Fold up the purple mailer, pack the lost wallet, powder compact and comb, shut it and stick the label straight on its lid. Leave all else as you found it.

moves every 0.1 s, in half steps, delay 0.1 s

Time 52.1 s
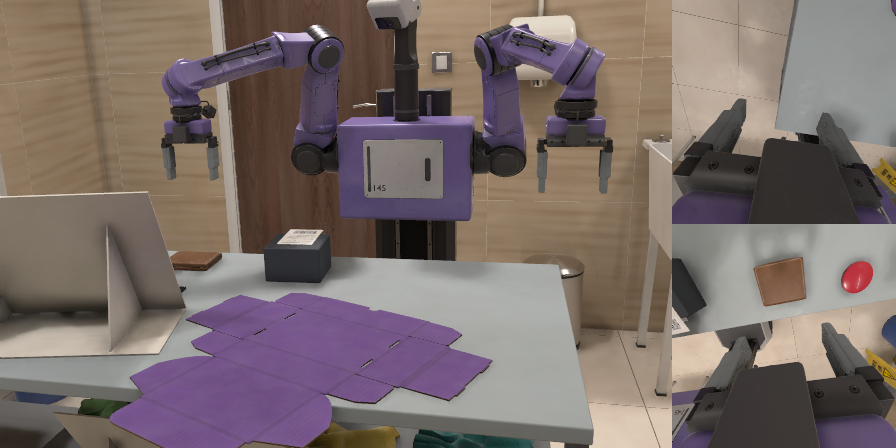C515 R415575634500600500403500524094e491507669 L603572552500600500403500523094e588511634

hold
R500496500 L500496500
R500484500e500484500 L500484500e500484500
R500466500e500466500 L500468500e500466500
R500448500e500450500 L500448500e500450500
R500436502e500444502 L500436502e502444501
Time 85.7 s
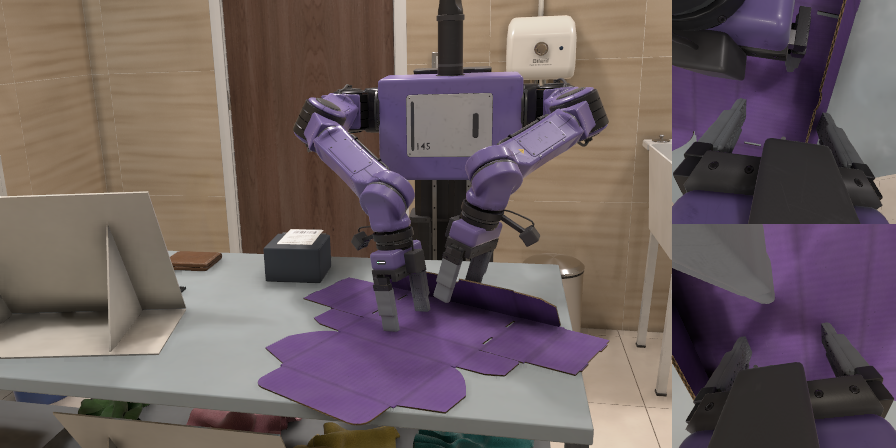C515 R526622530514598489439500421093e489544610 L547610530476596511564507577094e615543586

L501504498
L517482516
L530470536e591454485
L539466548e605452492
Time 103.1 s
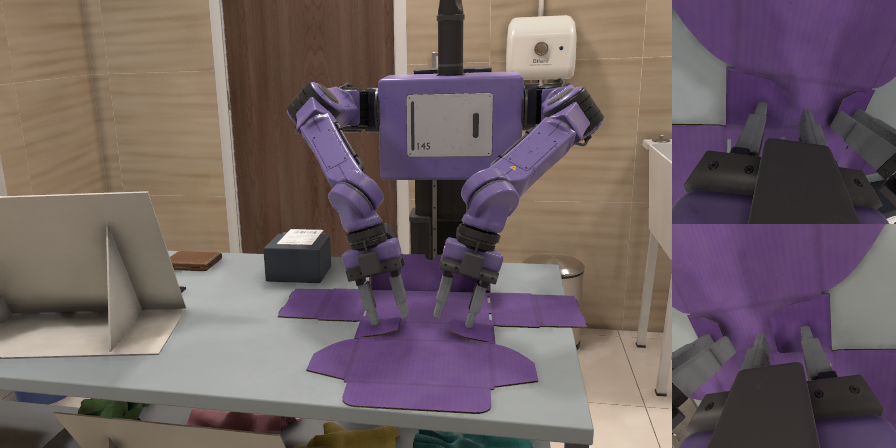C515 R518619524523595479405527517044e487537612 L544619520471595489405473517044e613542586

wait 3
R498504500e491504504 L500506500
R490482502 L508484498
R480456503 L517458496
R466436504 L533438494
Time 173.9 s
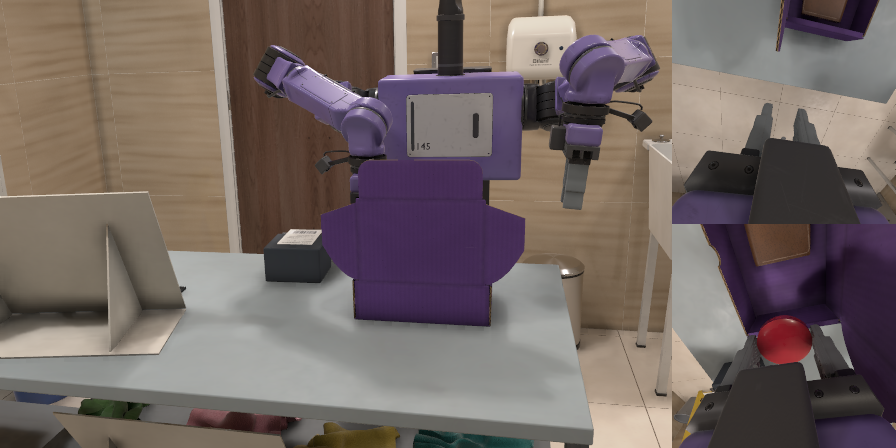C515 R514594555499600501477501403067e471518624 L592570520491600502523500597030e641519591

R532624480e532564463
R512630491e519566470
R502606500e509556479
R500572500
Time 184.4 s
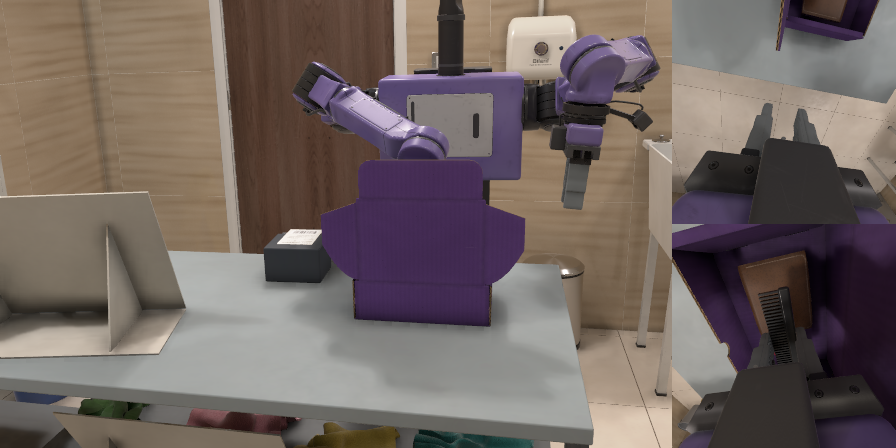C515 R536608547500600501476501403031e490528612 L592570520491600502523500597030e641519591

R496534499
hold
R498504500
hold
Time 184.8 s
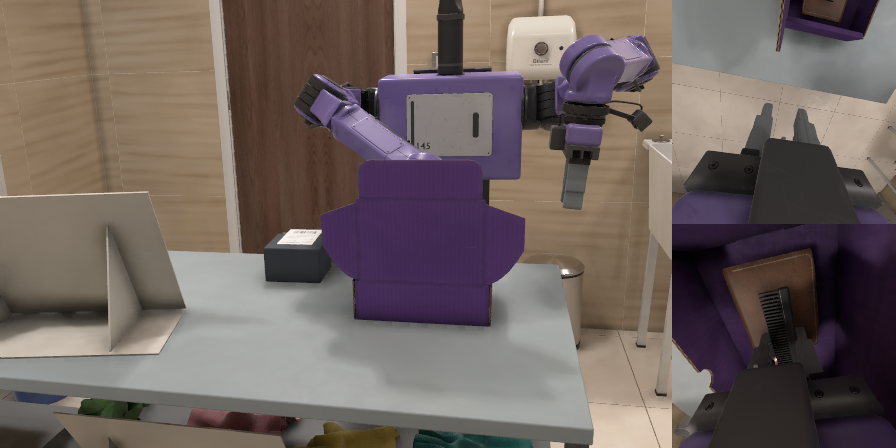C515 R536618547501600501476501403031e491532611 L592570520491600502523500597030e641519591

hold
hold
R498488500500500500516
R498470500
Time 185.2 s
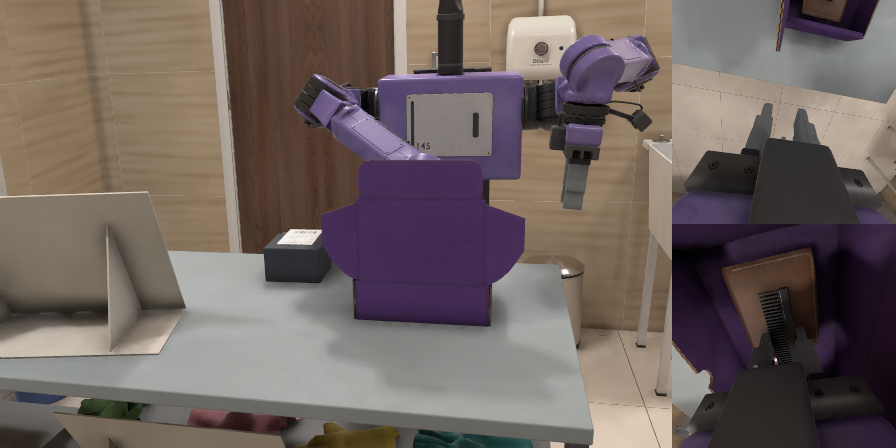C515 R536618547501600500476501403031e491532611 L592570520491600502523500597030e641519591

R500434500
R498402500500500498500
R488382503e475444525
R471378509499500496500
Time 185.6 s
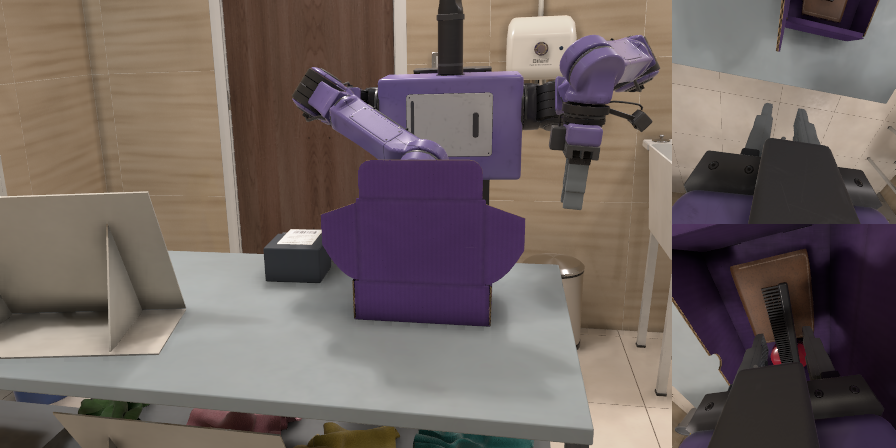C515 R536609547501600500476500403047e490528613 L592570520491600502523500597030e641519591

R446390516
R423402521501500496495
R407414525501500496500
R399420525501500496495 L496498501
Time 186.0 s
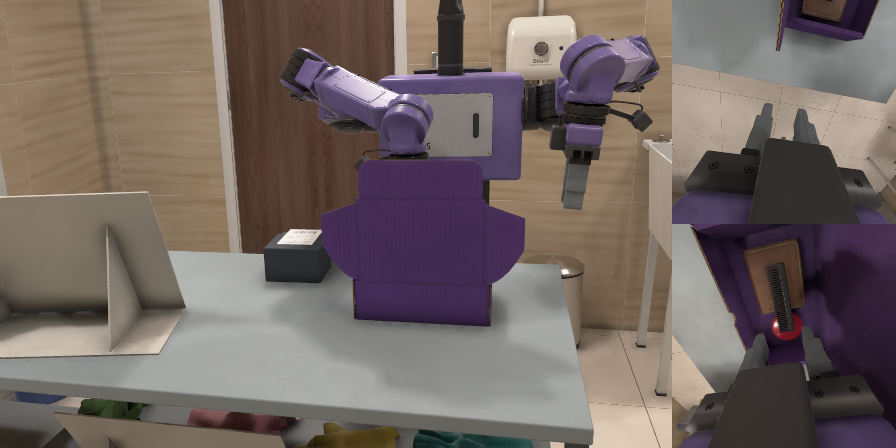C515 R529590549503600499476500403042e482518618 L592570520491600502523500597030e641519591

R396424528501500496500e427476555 L480498501
R395424526501500498495e432482556 L459496500
R395424526501500496500 L442494500
R395428518 L434492500500500498500
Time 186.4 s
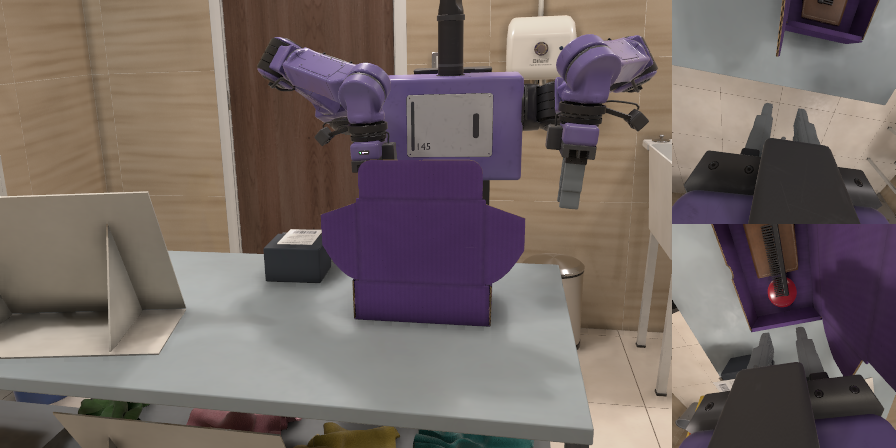C515 R512577553505600499476500403032e470513628 L590570520491600502523500597030e638519590

R408444486501500496500 L434492500
R425464447 L434492500502500500500
R452492407501500498500 L437494497
R476512388501500498497 L441496496
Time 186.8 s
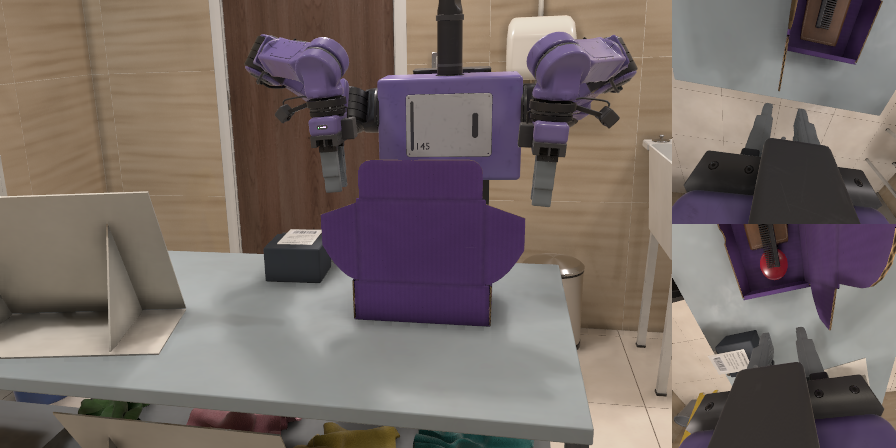C515 R496566553508600499476501403032e465512632 L578568520492600502523500597030e628519589

R493518413 L458498498
R500512452
hold
L499496504
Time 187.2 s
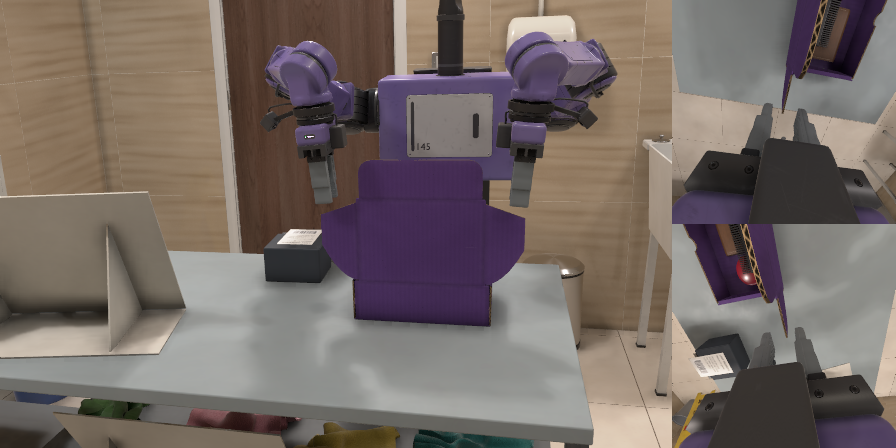C515 R493568537510600501476503403029e476518621 L571568519492600504523498597030e619521589

hold
hold
hold
hold
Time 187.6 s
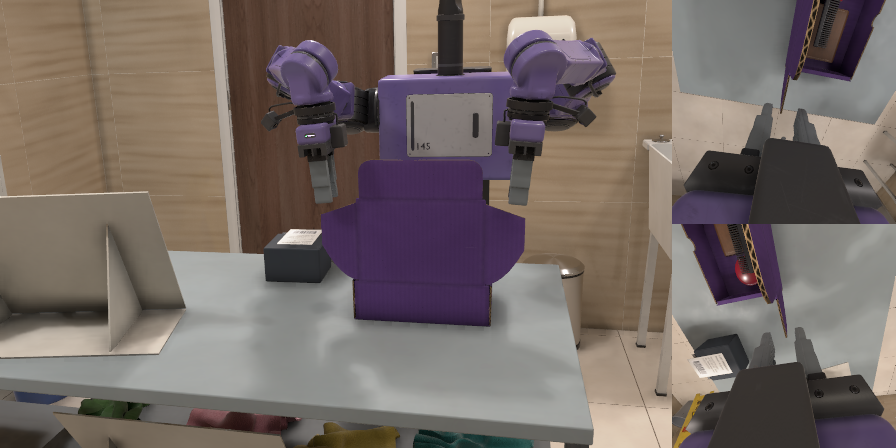C515 R493568538509600500476502403029e476518621 L570568520492600503523499597030e619521589

hold
hold
hold
R504538499e491518496 L498540499
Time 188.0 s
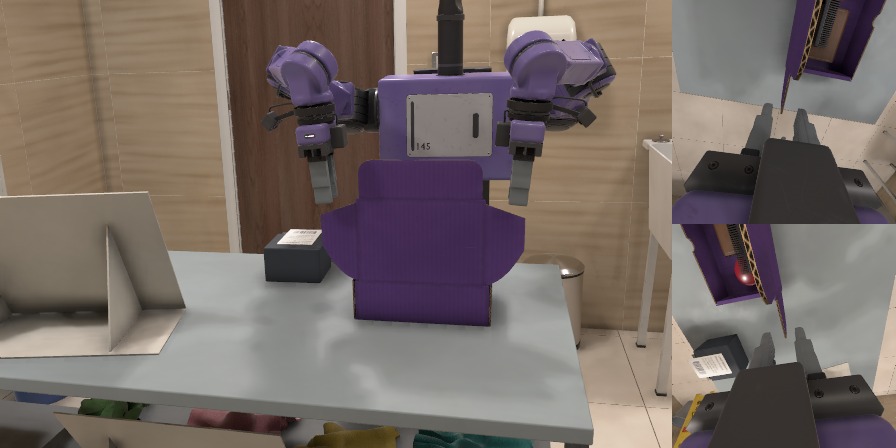C515 R493568538509600499476502403029e476518621 L570568520492600503523499597030e619521589

R508568498 L494572500501500498500
R508570500 L494574500
R504540499 Le505522495
Le509520494
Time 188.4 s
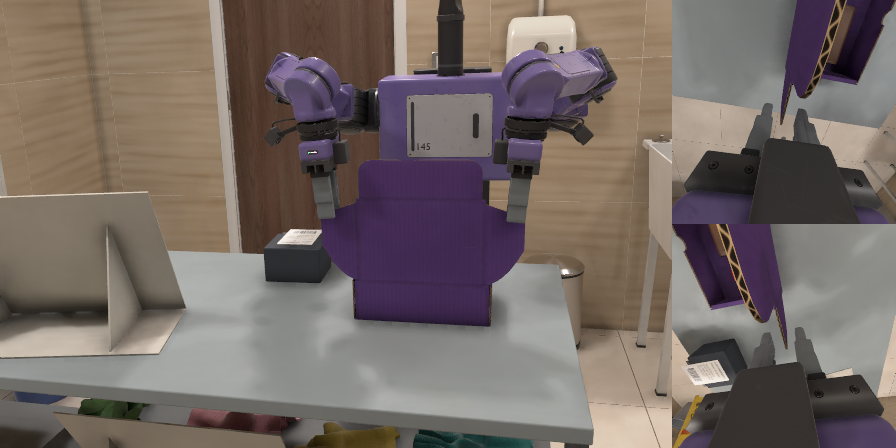C515 R494576537509600500476502403029e475521620 L570576520493600504523498597030e619524588

R500500502 Le510524491
Le510530491
Le508532492
Le506534492
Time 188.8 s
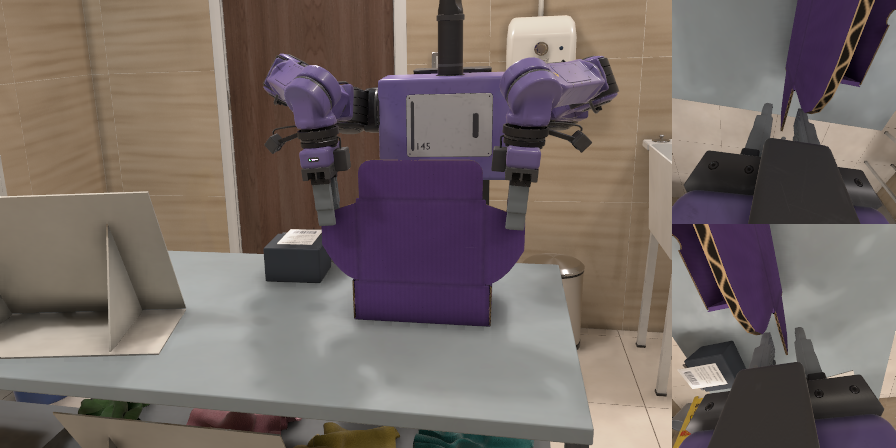C515 R494578538509600499476502403029e474522620 L569578520493600504523498597030e621528587

Le504538493
R500498502500502500497 L500500502500496500497
R502498508500514500500 L502500508500484500500e518520498
R503498514500530500497 L503500514500468500497e530510497
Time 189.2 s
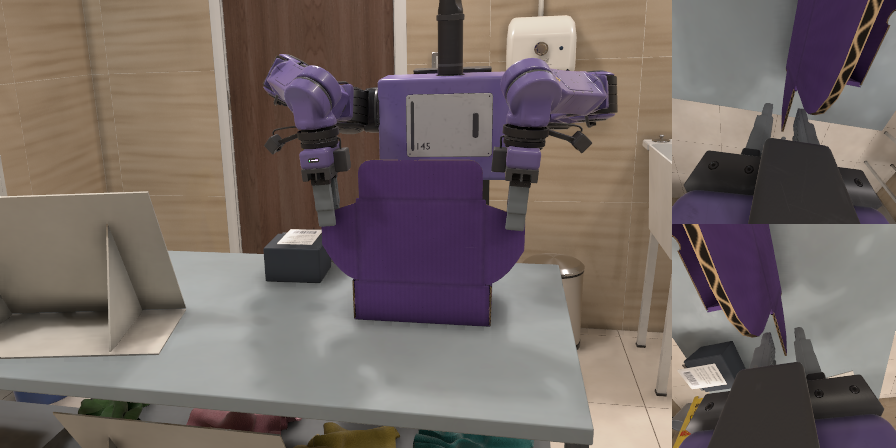C515 R494578537509600499476502403026e474521620 L569578520493600504523498597027e622534586

R506500517500544500500 L502500518500456500500
R509500518502548500497 L501498520500452500497
R511498518502550501500 L501500522500452498500
R511500518502548501497 L499498521500452500497
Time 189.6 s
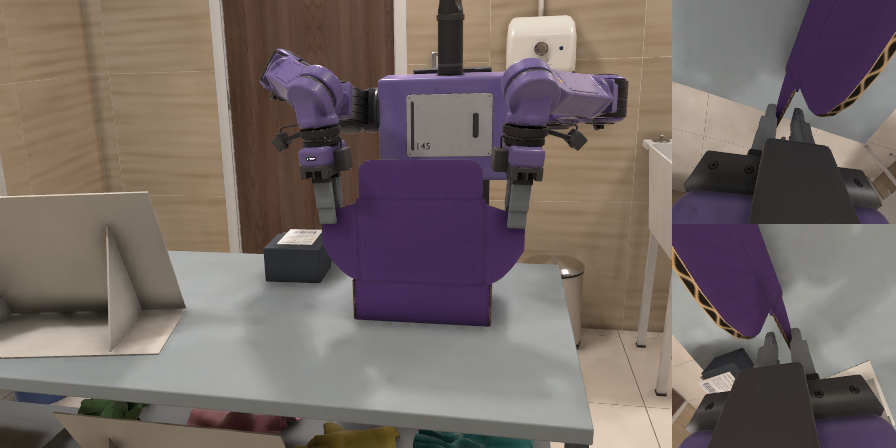C515 R495578540509600498457502410020e472518623 L570578522492600502501498600021e627535585

R513498517500548502500e492480517 L499500521502450500500
R513498517500548500497 L495498520502450500497
R514498515500550500500 L493498520502452500500
R516498513500550500497 L491498521500452498497
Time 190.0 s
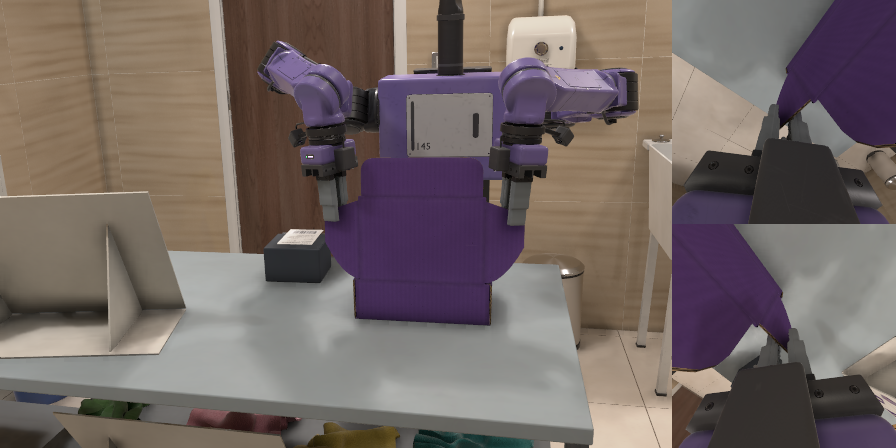C515 R497578542507600496433502426014e471515625 L570578525492600500473498596016e632532586

R517500512500548500500 L490500519500452500500e511490503
R519500512500548500497 L488500519500450500497e507490502
R519500510500548500500 L488500517500452500500e502490501
R518500508500550502497 L485500516500450500497e501484504
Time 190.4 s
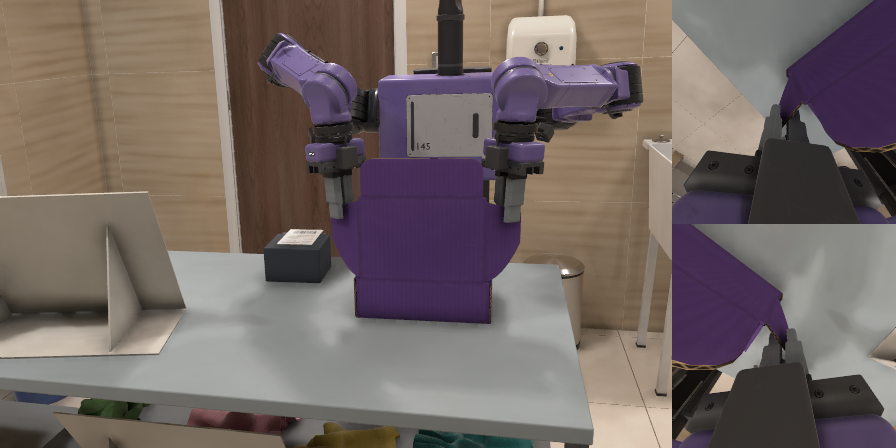C515 R499577545505600494415501447010e472511627 L568578529493600497447499585011e634530586

R520500505500550502500 L483500515500452500500e497484503
R516500506500550502500 L487500514500450500497e497484503
R519504510496548501497 L486502518496452501500
R518506514488546503500 L490506519488452503500
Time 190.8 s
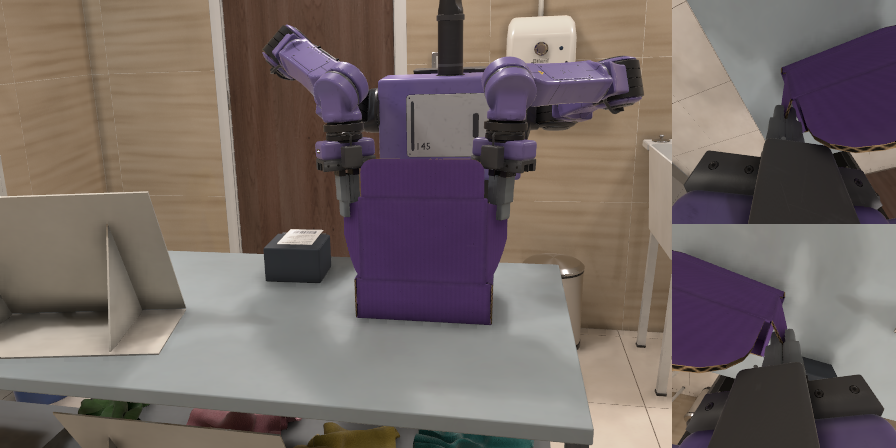C515 R503577546503600493404501473005e475507628 L565578532495600496426499567003e633527587

R517508518482546502500 L493508522483454506500
R517512520478544503500 L494510526479456507500
R517514520476542502500e510458532 L494514526478458510500e538484511
R518516522473540501507e517456535 L495516528476460510500e536486512
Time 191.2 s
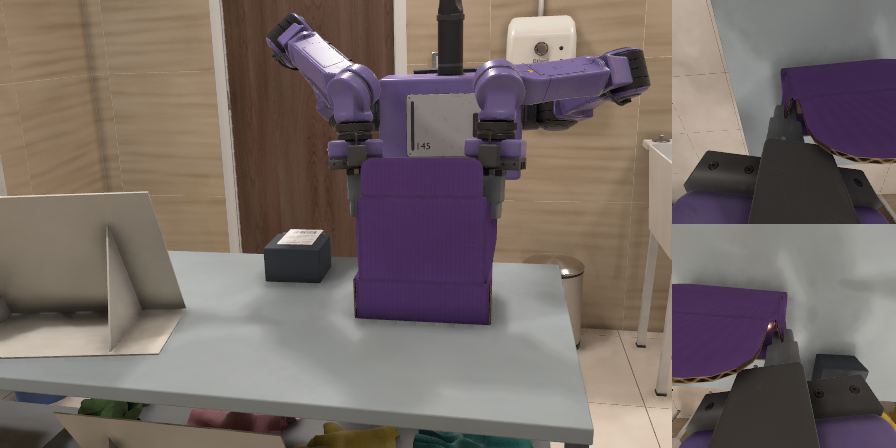C515 R507578549499599484400499499002e477501632 L563578535494599486411502545002e637523588

R518520522469538502500e523454535 L495520528472462513500
R518524524468532502500e538450536 L495524530471468516500
R515528527462524503500 L500530531465476515500
R514532530460514506500 L504534532462486514500
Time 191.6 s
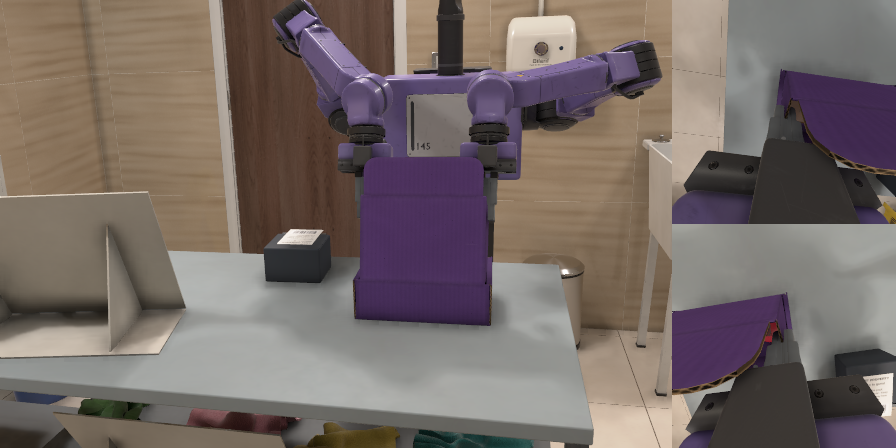C515 R510581552492594467402500522002e481493638 L562581540493594468403501524002e643521591

R512536530457506509507e633442537 L506538532460494512500
R508538531461502510500e669454532 L507538529462498512500
R504538532468502510500e621478515 L506536525466500511500
R502534526473502509500e538500495 L505534521471500507500
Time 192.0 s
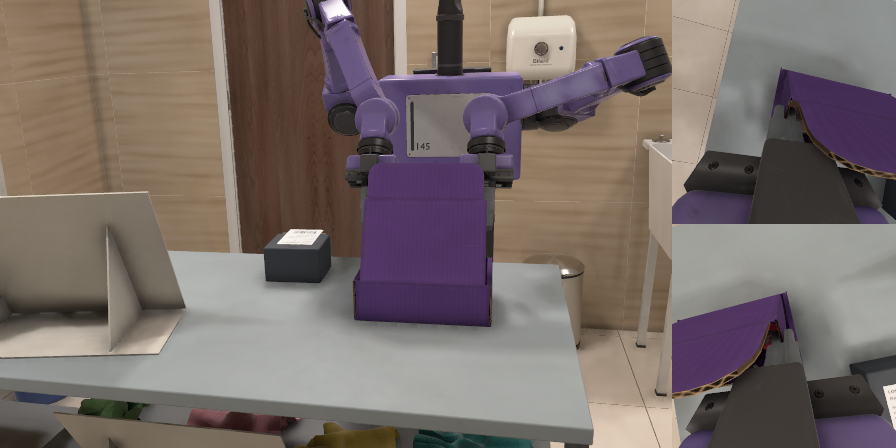C515 R512586557487582444404503527002e501483645 L563586545488582445402498518002e649520593

R501532520473502507500e461516475 L504534517473500507500
R499536513467500506500e427532456 L501538514470500505500
R501540512462500505500e423550441 L503542514465500509500e497538486
R505544511458500506500e428568427 L505546513461500510500e493556481
